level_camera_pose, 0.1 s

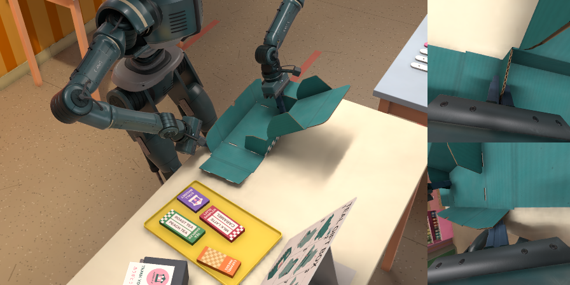R -63 1155 1255, 51 75 42, -26 60 -76, 0. L 205 1162 1435, 30 94 -18, -52 0 -86, 3. Base. Camera 1179, -2 68 74, 100 3 0
R484789564551575542474560424000 L551790609530594482448500414003 B500500500

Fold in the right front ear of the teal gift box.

R490787560551575542474559424000 L551793609528594483448500414000
